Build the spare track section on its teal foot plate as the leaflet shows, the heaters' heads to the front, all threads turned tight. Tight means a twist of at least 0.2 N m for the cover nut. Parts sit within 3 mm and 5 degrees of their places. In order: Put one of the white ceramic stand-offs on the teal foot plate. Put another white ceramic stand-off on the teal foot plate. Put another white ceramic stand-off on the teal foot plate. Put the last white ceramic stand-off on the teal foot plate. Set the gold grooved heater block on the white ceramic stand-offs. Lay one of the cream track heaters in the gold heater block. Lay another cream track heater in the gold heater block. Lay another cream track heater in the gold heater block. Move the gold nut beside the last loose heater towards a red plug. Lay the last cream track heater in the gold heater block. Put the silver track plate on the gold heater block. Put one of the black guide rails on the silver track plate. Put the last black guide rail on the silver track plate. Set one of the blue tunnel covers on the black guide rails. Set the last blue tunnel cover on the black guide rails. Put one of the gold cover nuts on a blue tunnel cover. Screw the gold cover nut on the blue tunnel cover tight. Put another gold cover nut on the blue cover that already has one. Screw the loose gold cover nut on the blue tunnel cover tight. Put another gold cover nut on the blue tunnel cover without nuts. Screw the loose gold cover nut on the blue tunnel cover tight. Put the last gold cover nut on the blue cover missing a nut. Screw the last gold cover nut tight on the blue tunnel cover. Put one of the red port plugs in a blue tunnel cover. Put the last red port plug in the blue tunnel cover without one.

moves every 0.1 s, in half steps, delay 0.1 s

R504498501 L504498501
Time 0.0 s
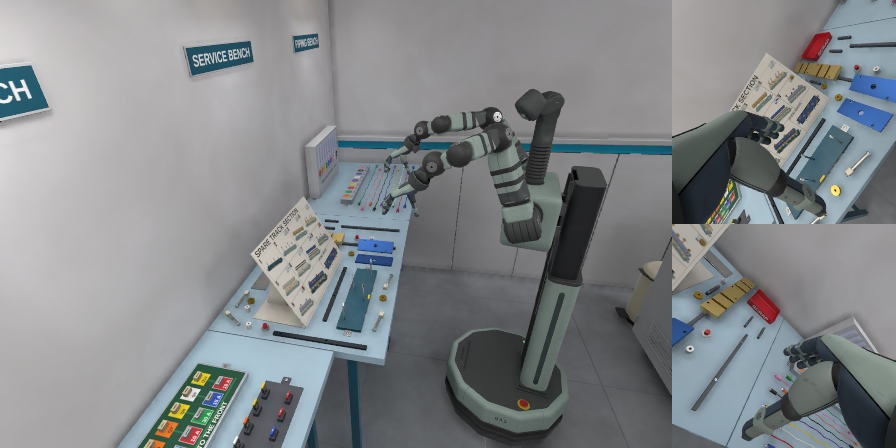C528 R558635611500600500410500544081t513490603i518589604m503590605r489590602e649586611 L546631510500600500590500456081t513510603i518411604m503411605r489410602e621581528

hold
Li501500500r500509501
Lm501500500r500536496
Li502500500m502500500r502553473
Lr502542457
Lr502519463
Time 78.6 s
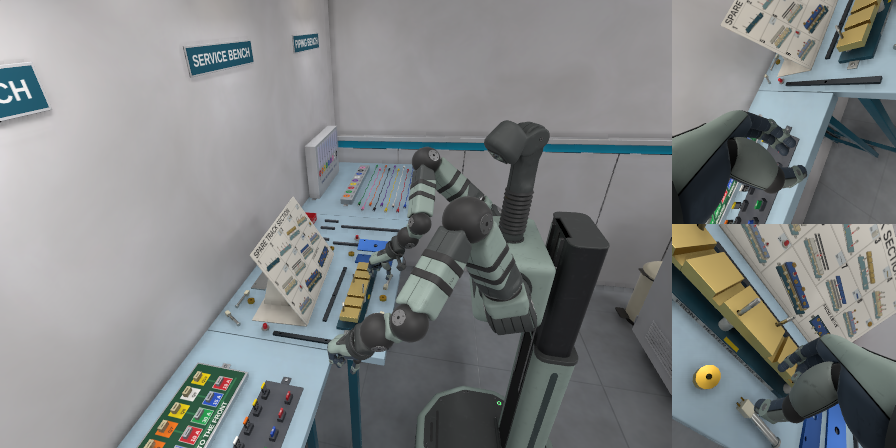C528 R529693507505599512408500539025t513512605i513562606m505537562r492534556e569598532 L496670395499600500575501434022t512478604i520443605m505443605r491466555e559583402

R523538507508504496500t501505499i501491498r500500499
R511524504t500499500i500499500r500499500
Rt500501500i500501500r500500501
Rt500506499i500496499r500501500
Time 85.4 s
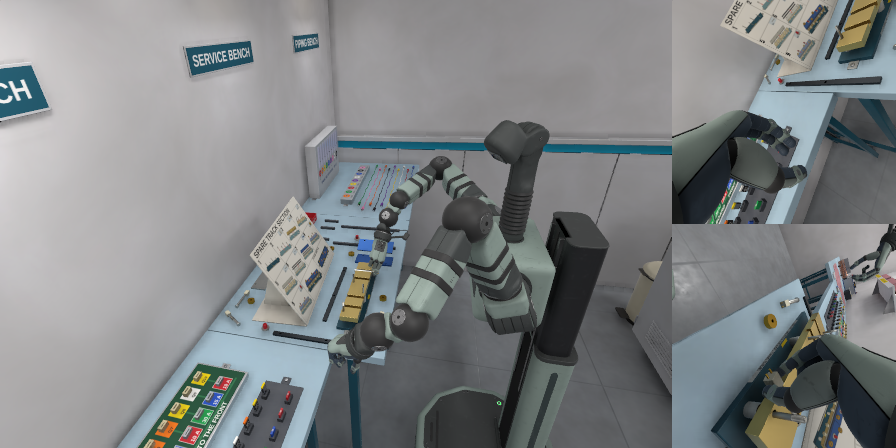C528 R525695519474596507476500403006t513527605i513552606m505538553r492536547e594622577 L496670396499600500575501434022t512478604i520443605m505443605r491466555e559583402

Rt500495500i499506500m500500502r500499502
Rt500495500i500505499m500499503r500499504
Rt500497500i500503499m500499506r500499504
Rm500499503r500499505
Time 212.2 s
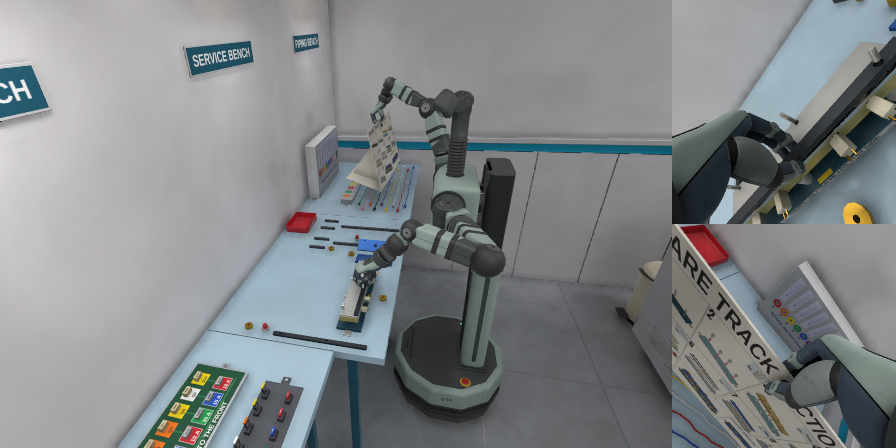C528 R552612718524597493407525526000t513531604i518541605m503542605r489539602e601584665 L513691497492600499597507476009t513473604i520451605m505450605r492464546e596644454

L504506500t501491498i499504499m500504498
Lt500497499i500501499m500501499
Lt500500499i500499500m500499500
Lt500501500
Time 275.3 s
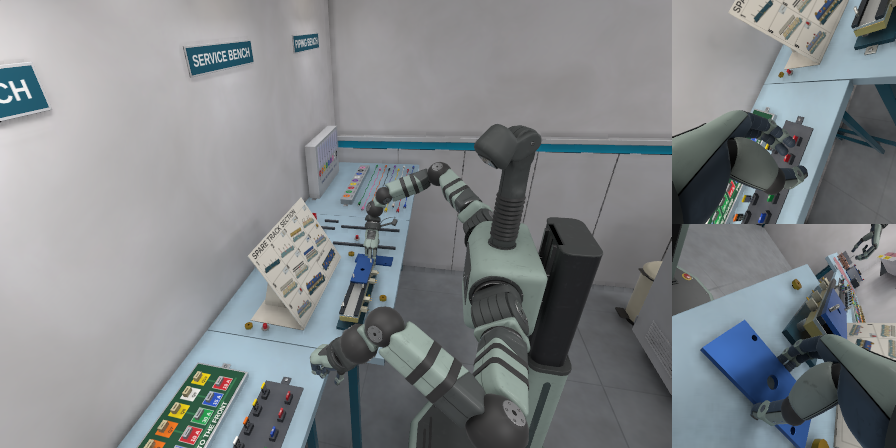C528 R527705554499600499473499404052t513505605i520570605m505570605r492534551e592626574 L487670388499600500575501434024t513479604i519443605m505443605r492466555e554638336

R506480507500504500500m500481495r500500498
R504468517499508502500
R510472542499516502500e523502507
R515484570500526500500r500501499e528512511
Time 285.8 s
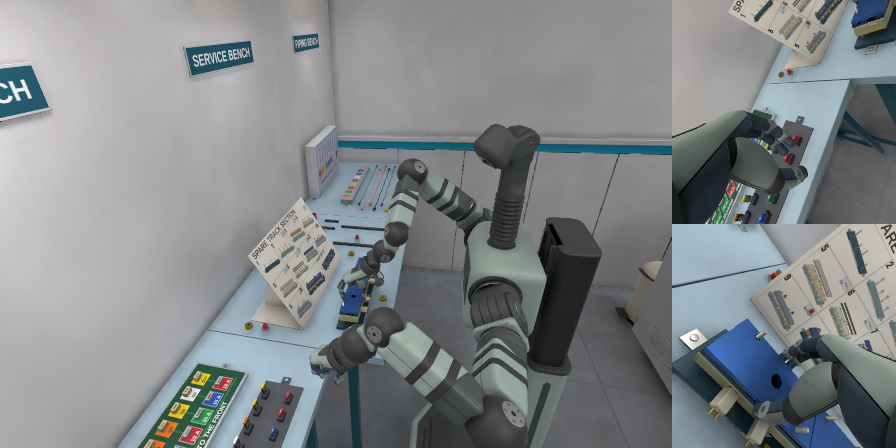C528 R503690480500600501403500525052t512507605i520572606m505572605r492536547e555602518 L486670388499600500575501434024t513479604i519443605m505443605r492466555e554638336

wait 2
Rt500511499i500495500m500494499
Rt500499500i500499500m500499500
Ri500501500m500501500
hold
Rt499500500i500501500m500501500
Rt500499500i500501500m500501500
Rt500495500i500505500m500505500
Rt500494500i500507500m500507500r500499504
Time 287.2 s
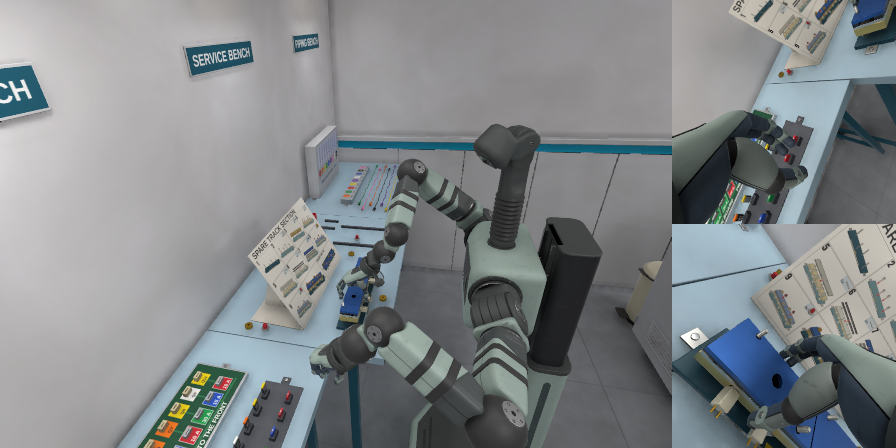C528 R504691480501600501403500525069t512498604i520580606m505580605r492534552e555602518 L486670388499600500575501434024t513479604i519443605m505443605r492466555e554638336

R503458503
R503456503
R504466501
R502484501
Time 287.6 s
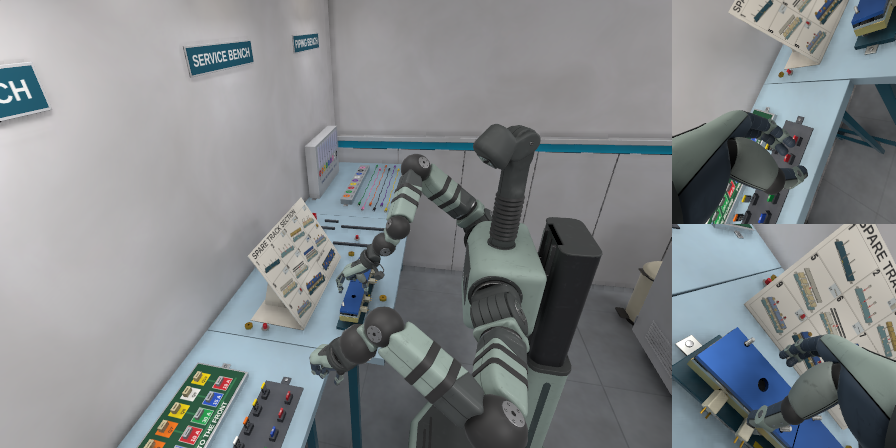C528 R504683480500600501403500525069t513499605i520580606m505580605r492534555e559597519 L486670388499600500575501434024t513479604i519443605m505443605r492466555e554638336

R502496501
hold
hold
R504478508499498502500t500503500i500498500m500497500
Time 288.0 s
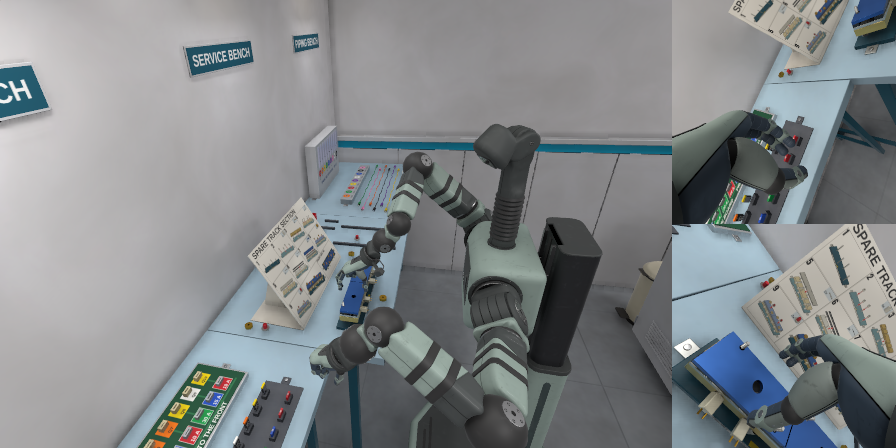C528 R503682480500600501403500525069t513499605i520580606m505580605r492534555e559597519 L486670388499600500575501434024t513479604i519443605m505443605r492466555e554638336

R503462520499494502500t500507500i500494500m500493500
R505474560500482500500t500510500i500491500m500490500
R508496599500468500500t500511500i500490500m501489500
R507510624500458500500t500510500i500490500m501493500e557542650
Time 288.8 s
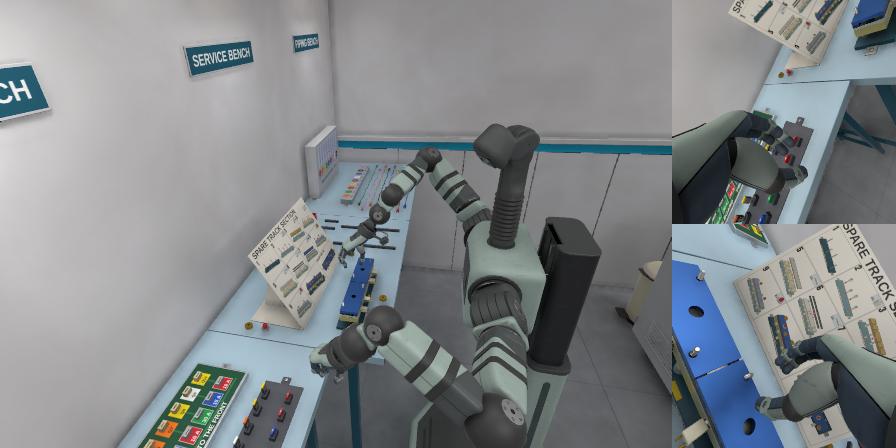C528 R505680513500600500401500486040t513513605i520566606m505565605r492534555e579607558 L486669389499600500575501434024t513479604i519443605m505443605r492466555e554638336

R500514630502462501500t500501500i500499500m500499500r500501500
R492516629502468501500r500500501
R482516628500476500500t500498500r500500501
R474514627501482498500m500501500
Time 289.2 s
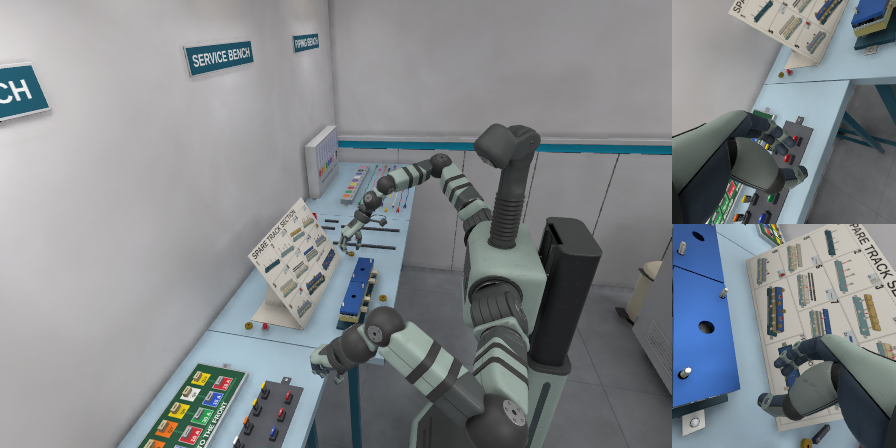C528 R504684545500600500410500457035t513515605i520563606m505563605r492534556e591619570 L487670389499600500575501434024t513479604i519443605m505443605r492466555e554638335

R468514625501488498500
R461516620500492500500
R454522611499492502500
R440534574501492503500
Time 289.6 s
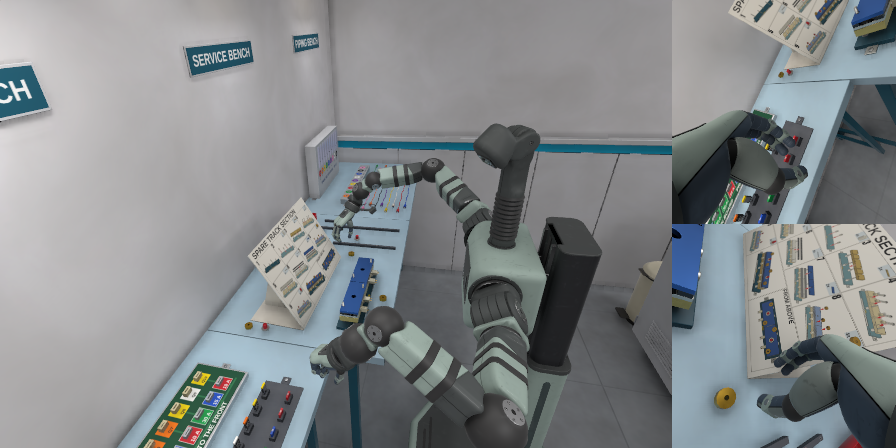C528 R497687569501600499414500450035t513515604i520563606m505564605r492534556e583621569 L486670389499600500575501434024t513479604i519443605m505443605r492466555e554638335

R435548531502490501500
R452550501502492501500
R476542491
R494522493
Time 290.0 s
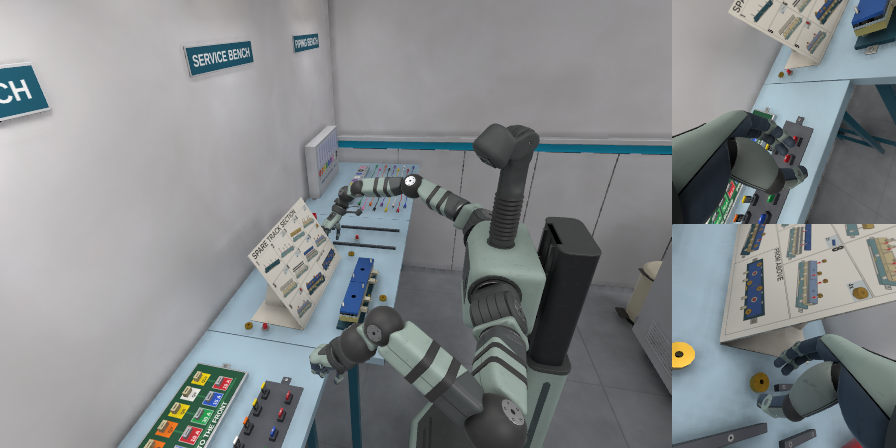C528 R485697578501600500418501443035t513515604i520563606m505564605r492534556e565633561 L486670389499600500575501434024t513479604i519443605m505443605r492466555e554638335

R503506499499500502500
hold
hold
hold
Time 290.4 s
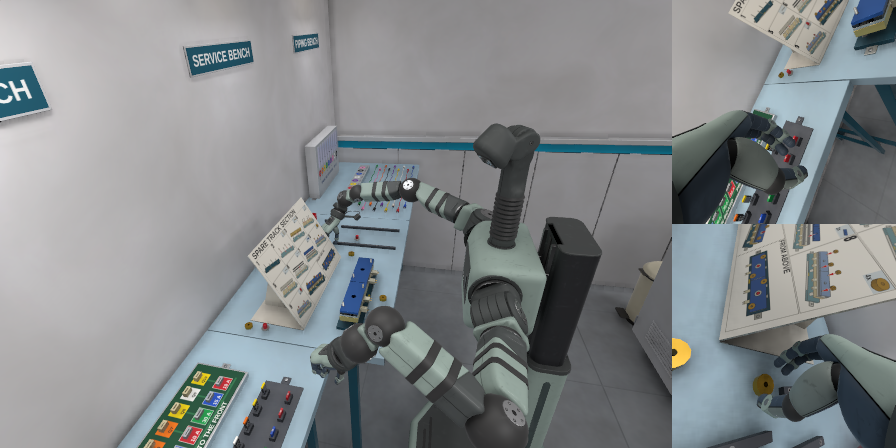C528 R484700578500600500418500443035t513515604i520563606m505564605r492534556e564636561 L487669389499600500575501434024t513479604i519443605m505443605r492466555e554638335

hold
R504508500
R504518501
R504524501
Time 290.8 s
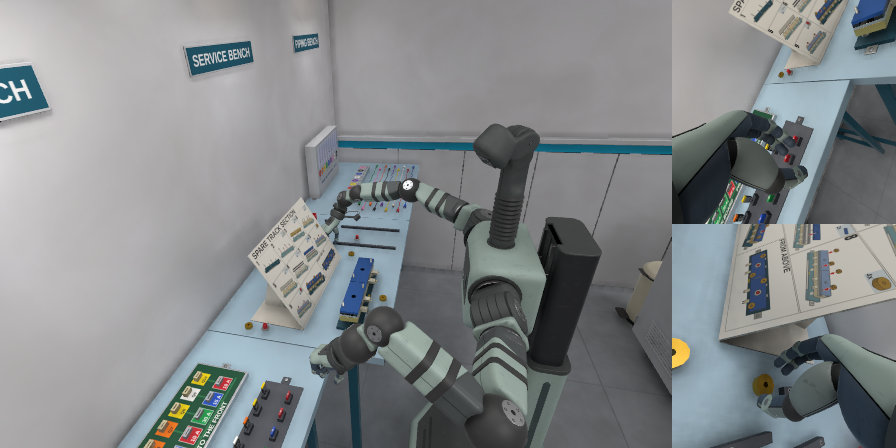C528 R484701578500600500418500443035t513515604i520563606m505564605r492534556e564637561 L486670388499600500575501434024t513479604i519443605m505443605r492466555e554638335

R504522500502500501500
R504514500
hold
hold
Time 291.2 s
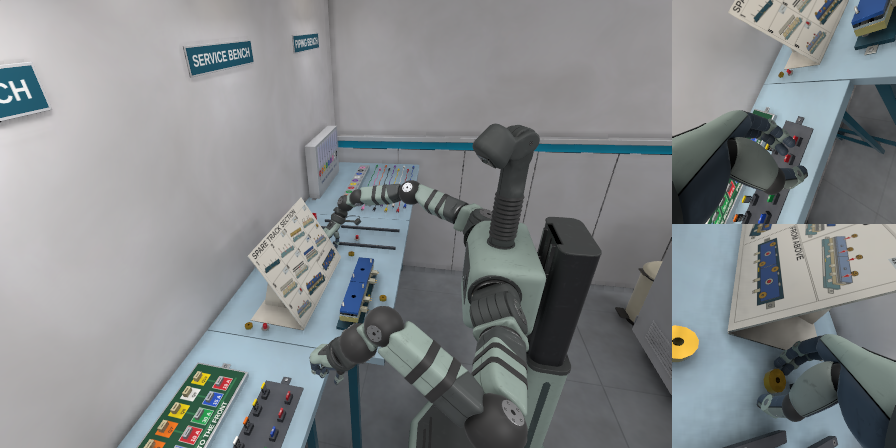C528 R484705578500600500418500443035t513515604i520563606m505564605r492534556e564638561 L486670389499600500575501434024t513479604i519443605m505443605r492466555e554638335

hold
Ri499500499
hold
Rt500503500i500495500m500497500
Rt500505500i500496500m500495500
Ri500496500
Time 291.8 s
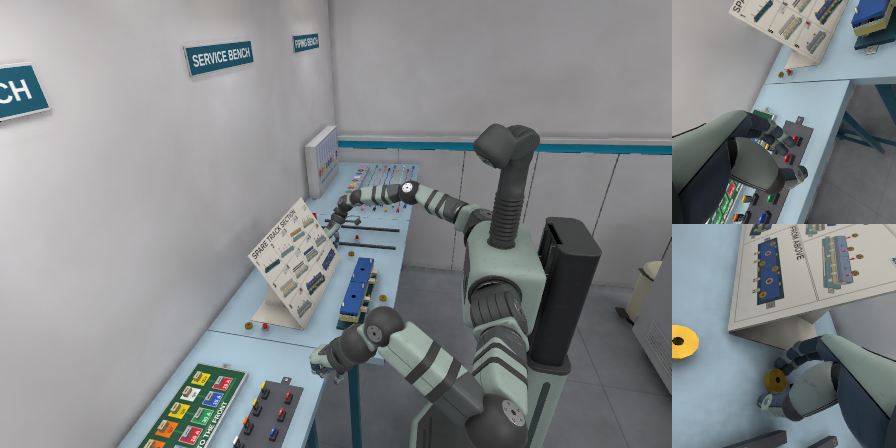C528 R484705578500600500418500443032t513517604i520561605m505562605r492534556e564638561 L486670388499600500575501434024t513479604i519443605m505443605r492466555e554638335

Rt500504500i500495500m500495500
Rt500504500m500495500
Ri500496500m500495500
Rt500504500i500495500m500495500
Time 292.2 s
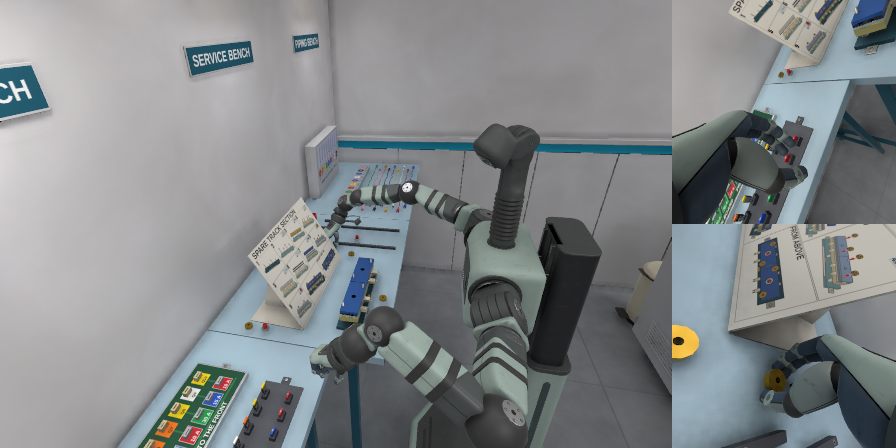C528 R484705578500600501418500443021t513521605i520556605m505555605r492534556e564638561 L486670388499600500575501434024t513479604i519443605m505443605r492466555e554638335

Rt499500500i501500500m500495500
Rt500502500i500499500m500499500
Rt501512497i499495499m500496498r500500498
Rt502523493i498490497m499492496
Rt502521493r500500497
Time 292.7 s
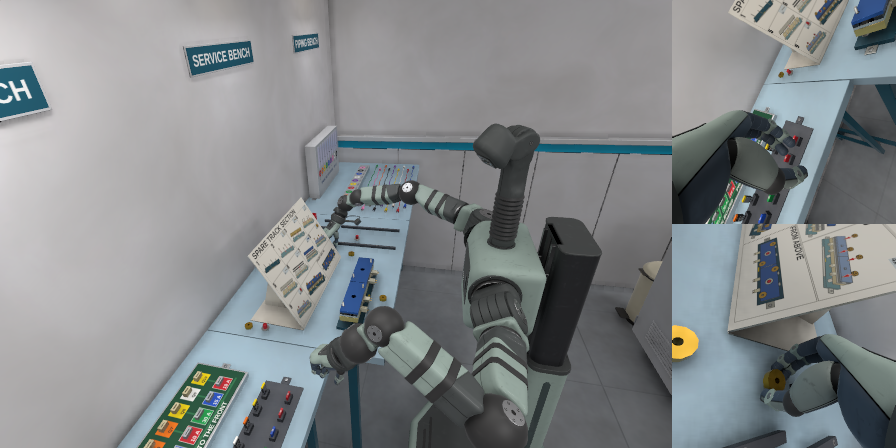C528 R484705578500600501418500443018t513523605i520554606m506553605r492534555e564638561 L486670388499600500575501434024t513479604i519443605m505443605r492466555e554638335

R502486501i498489496m499490496
R502464501t502520493i499488496m500490496r500500498
R521446506500490500500r500500498
R556440517500470500500t502521493r500500498
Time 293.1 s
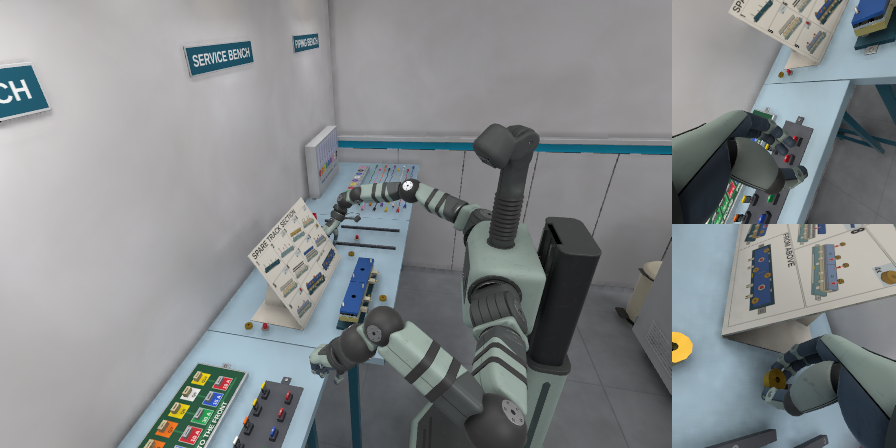C528 R484700578500600500418500442017t513524604i520554605m505552605r492534552e564636561 L486670389499600500575501434024t513479604i519443605m505443605r492466555e554638335

R582446526500452500500t502522492r500500498
R596458528500442500500t502523491i497487496m499489495r500500498
R588464503498436499500t503526490i497486495m499488495r500500498
R570464462498434499500t503527489i497485495m499487494r500501498
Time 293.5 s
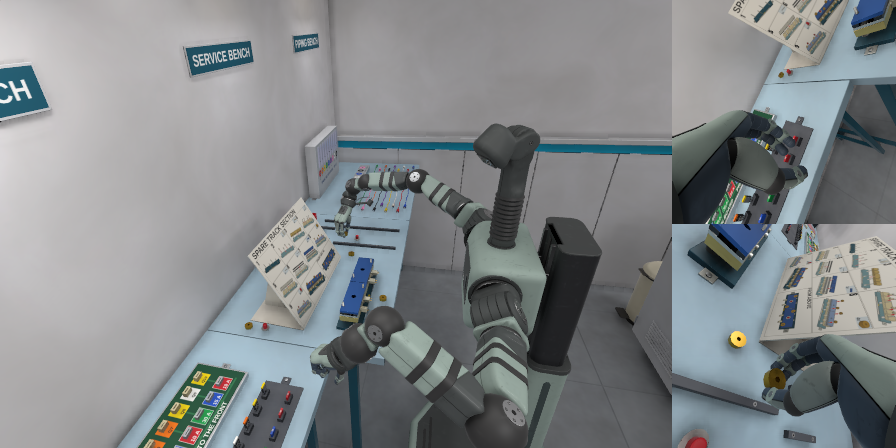C528 R504689583500600500450500413016t512524604i520554605m505552605r492534549e572627565 L487669389499600500575501434024t513479604i519443605m505443605r492466555e554638335

R543464420501440498500
R518464389501448498500
R502466375500452500500t504527489r500501499
R495470370500456500500
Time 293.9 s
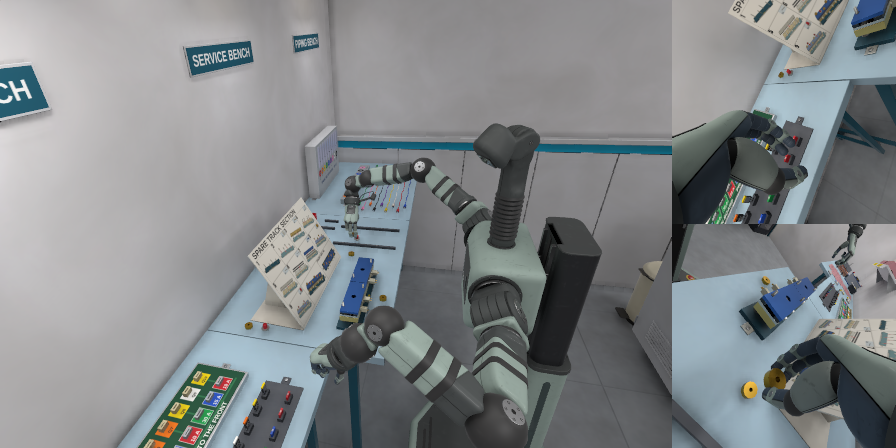C528 R509683565500600500485500401016t512524604i520554606m504551605r492535548e574617561 L486670389499600500575501434024t513479604i519443605m505443605r492466555e554638335

R493470371500458500500
R492470373498458499500
R492470373498458499500
R493468371498460499500
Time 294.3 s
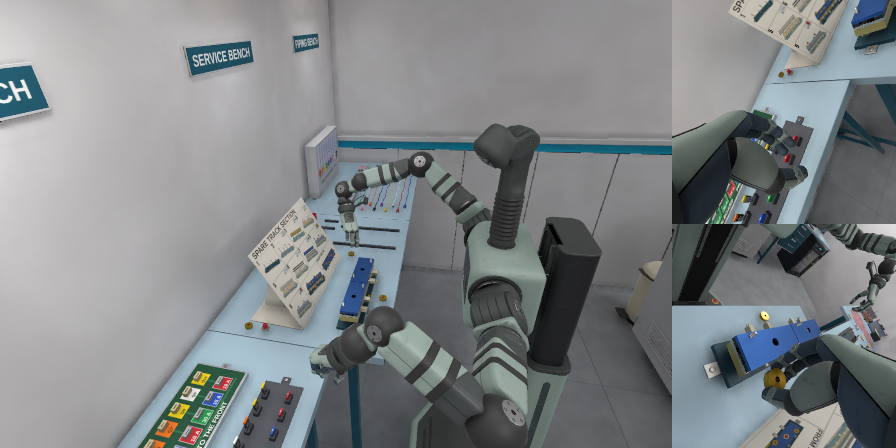C528 R507676537500600500517500402016t513524604i520554606m504551605r492536547e570608551 L486670388499600500575501434024t513479604i519443605m505443605r492466555e554638335

R494472374500460500500
R493478382500462500500
R496500407498470499500t503527489i497484494
R498530448498482499500
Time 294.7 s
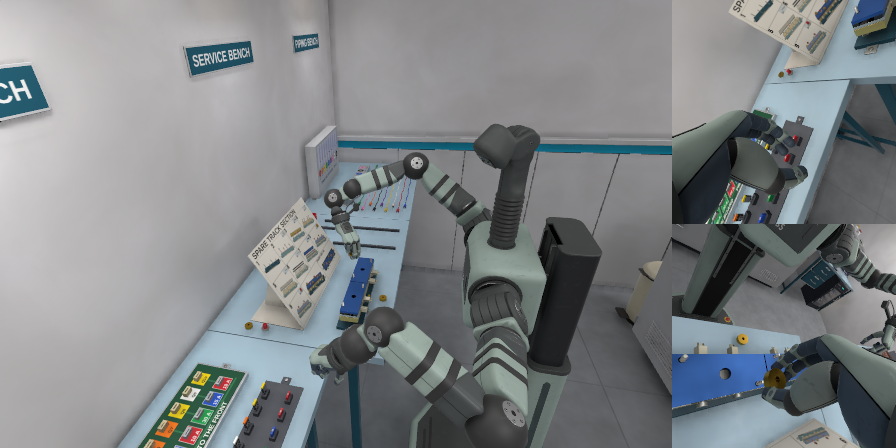C528 R505671510500600501545500411016t513524604i520554606m504551605r492536547e562604539 L486670388499600500575501434024t513479604i519443605m505443605r492466555e554638335

R500550483
R503550499
R504536501499500502500
R504514501
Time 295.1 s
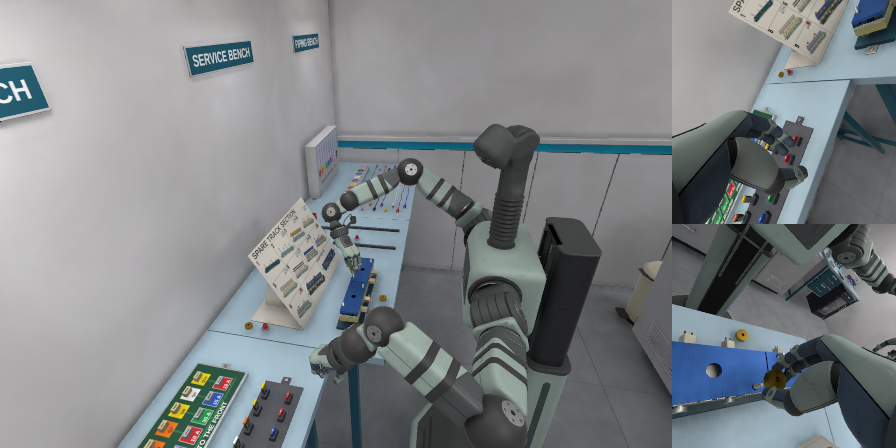C528 R504682505501600500550500413016t513524604i519555605m503551605r492536547e557608535 L486670389499600500575501434024t513479604i519443605m505443605r492466555e554638335

hold
hold
hold
R503506503t502527489m501489495
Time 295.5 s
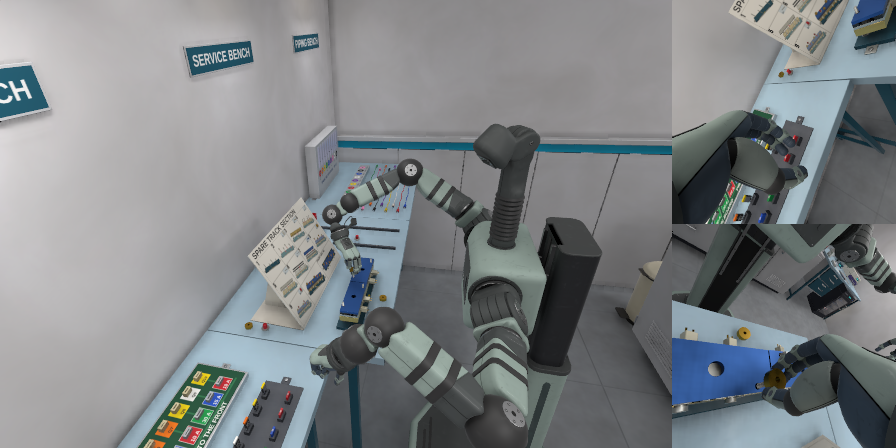C528 R505682505500600500550500413016t513524604i519555605m503551605r492536547e557608535 L486670388499600500575501434024t513479604i519443605m505443605r492466555e554638335

R502510505
R503512503
R502508501
R504504501
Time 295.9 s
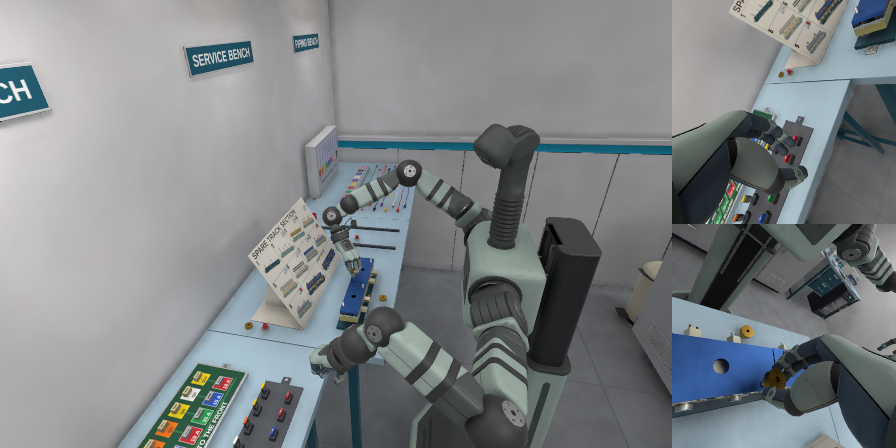C528 R505684505500600500550500413016t512524604i519554605m504552605r492536547e556609535 L486670388499600500575501434024t513479604i519443605m505443605r492466555e554638335

hold
hold
R502506501t502526490
R502512501499506502500t502524491i499485495m500490496
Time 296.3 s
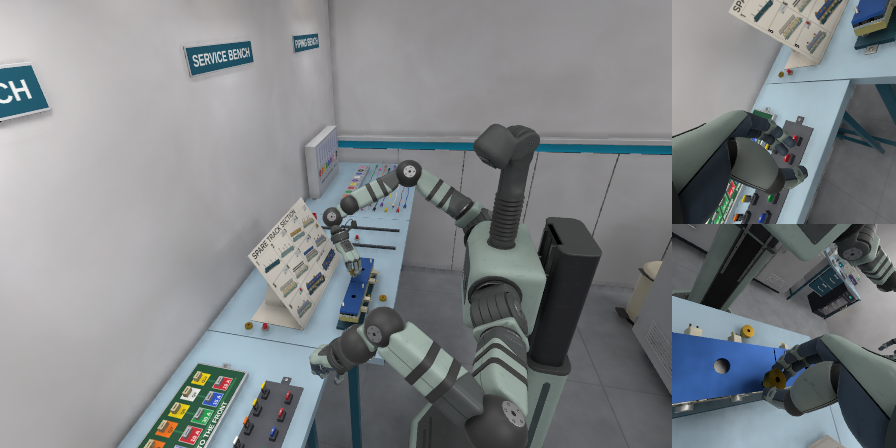C528 R505685505500600500550500413016t512524604i519554605m504552605r492536547e556609535 L486670388499600500575501434024t513479604i519443605m505443605r492466555e554638335

R502510501500528500500t501523491i499486495
R503502503500554500500
R503500503500582500500t502522492
R501500503500600500500t503521492
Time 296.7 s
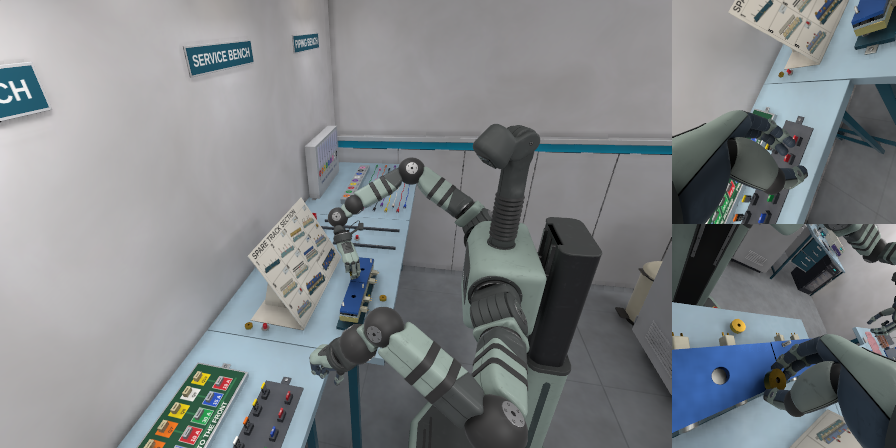C528 R505687505500600500513500401016t510524604i520554605m504552605r492536547e562608544 L486670388499600500575501434024t513479604i519443605m505443605r492466555e554638335

R502498501500608500500t504521493i498488496
R502500501500608500500m500490495e556490544
R502500501500608500500t505521493
R502500501502610501500
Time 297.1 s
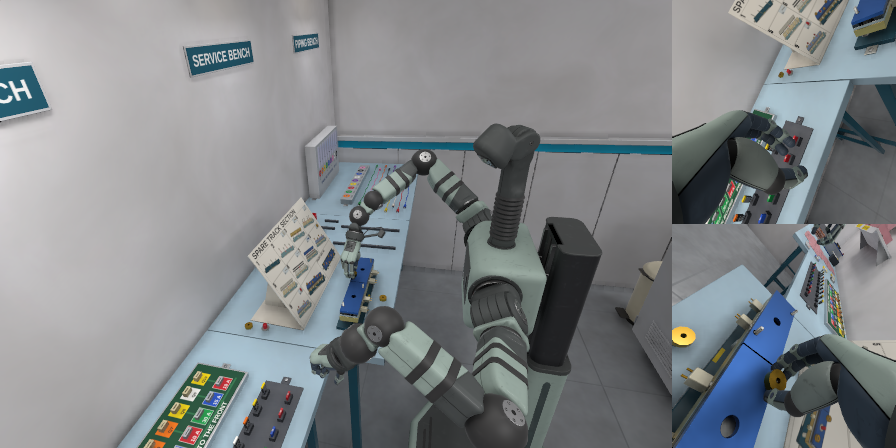C528 R505687505501600499437500422016t510524604i520553605m504552605r492536547e574605553 L486670388499600500575501434024t513479604i519443605m505443605r492466555e554638335

R502500501502610501500
R502500501500608500500
R502500501500606500500e467460422
R502500501502604501500
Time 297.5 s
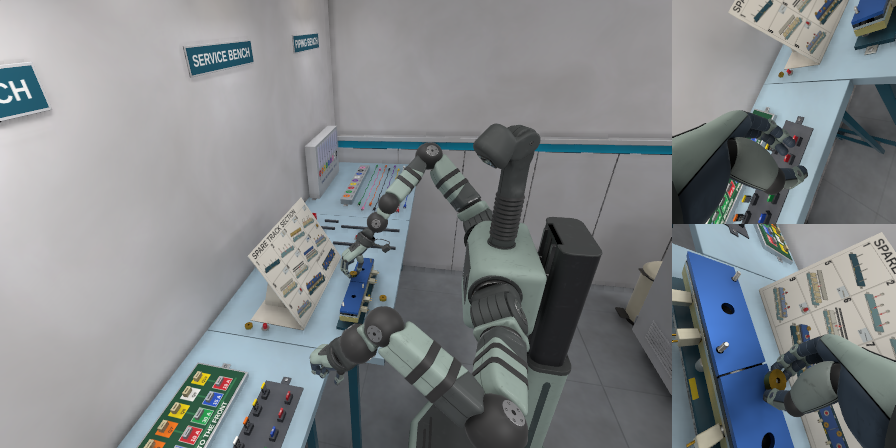C528 R505687505501600499400501493016t510524604i520553605m504552605r492536547e573597543 L486670388499600500575501434024t513479604i519443605m505443605r492466555e554638335

R502500501502606501500
R500500500502608501500t506521492m500491496
R500500500500610500500
R500500500499612502500
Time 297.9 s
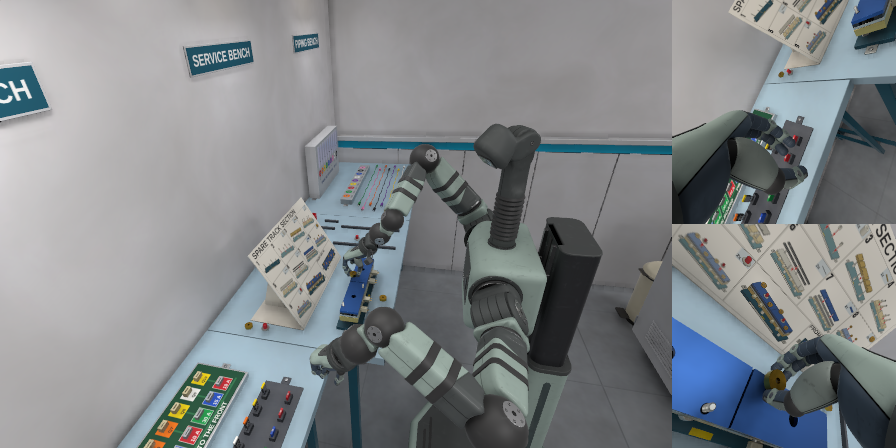C528 R505687506501600500419501559016t511523604i520553605m504552605r492536547e565593523 L486670388499600500575501434024t513479604i519443605m505443605r492466555e554638336

R500500500500612500500
R500500500500608500500e460544408
R500500500500594500500e471542419
R498498499500574500500t504518495i498491497m500493498
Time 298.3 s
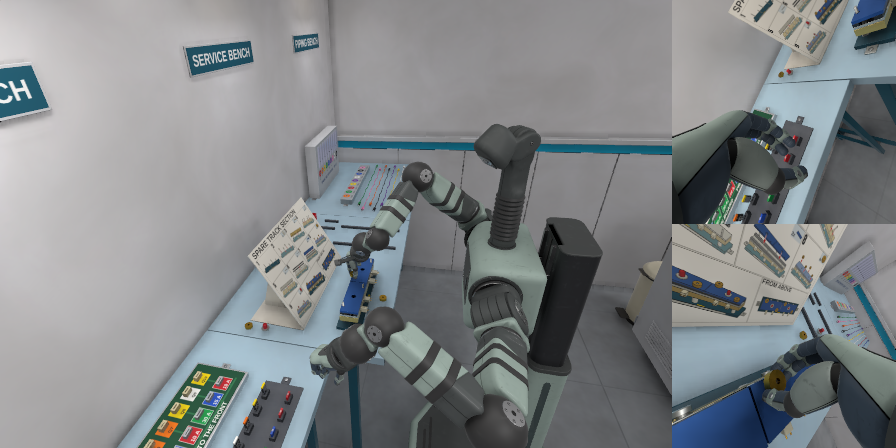C528 R505687506500600500488500599016t511523604i520553605m504552605r492536547e556599502 L486670388499600500575501434024t513479604i519443605m505443605r492466555e554638336

R498500499499544502500t502507499i499497499m500497499e478534474
R500500500499514502500t500499500i501500500m500500499
R499498502498476499500i501500500m500500499
R500498500498442499500t501499500i500501500
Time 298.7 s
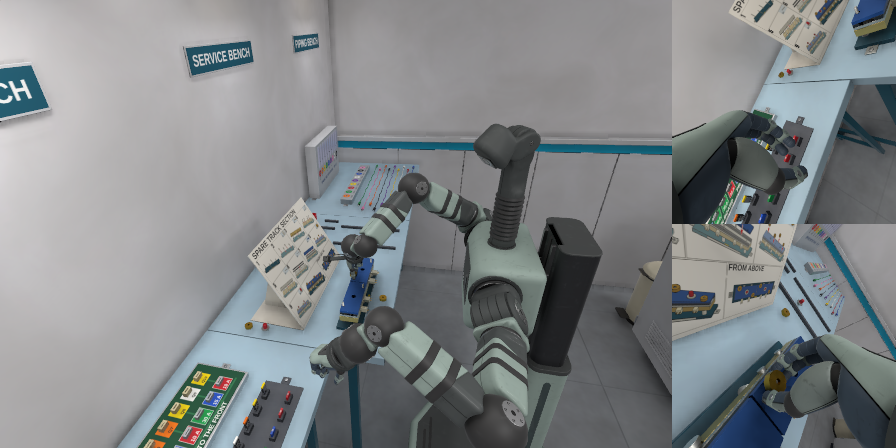C528 R505687506500600501512499599019t510521604i520554605m504553605r492536547e552605495 L486670388499600500575501434024t513479604i519443605m505443605r492466555e554638336

R500498500498414499500m500501500
R502498501498396499500t501498500i499503500m500502500
R502500501498388499500t501495500i500505500m500507500r500499502
R502500501498386499500i500505500m501507500r500499504
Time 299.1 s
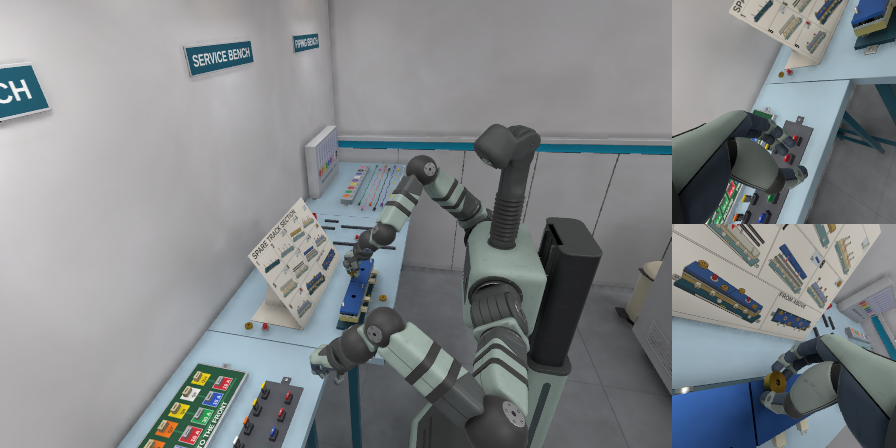C528 R504686506501600500447500585024t511519605i520556605m504555605r492536547e559595505 L486670388499600500575501434024t513479604i519443605m505443605r492466555e554638336

R502498501499390502500t501499500m501504500r500499505
R504498501499394502500r500499505
R504500501500396500500r500499504e543508602
R501500503500396500500e538512581
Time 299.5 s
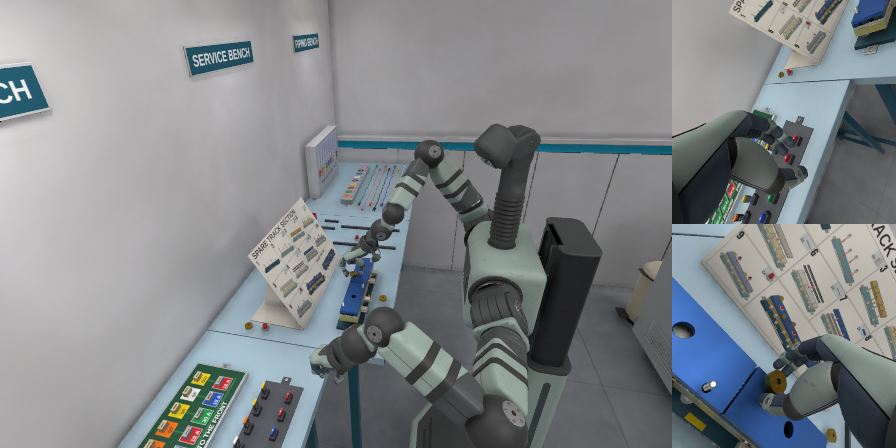C528 R505687505501600500400501509031t512517604i520560605m505561605r492534554e572591532 L486670389499600500575501434024t513479604i519443605m505443605r492466555e554638336

R500498500498394499500t500501500r500500502
R500498500498388499500
R501500503499386502500
R501498503499384502500
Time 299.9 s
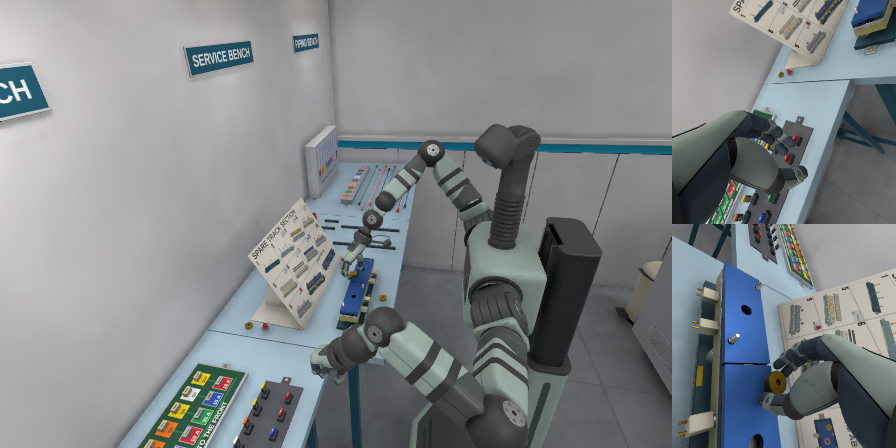C528 R505687505501600500419501441030t512518604i520560605m505561605r492534555e575596544 L486670388499600500575501434024t513479604i519443605m505443605r492466555e554638335

R502498501500384500500
R502500501500386500500
R504500500500386500500
R504500500500386500500
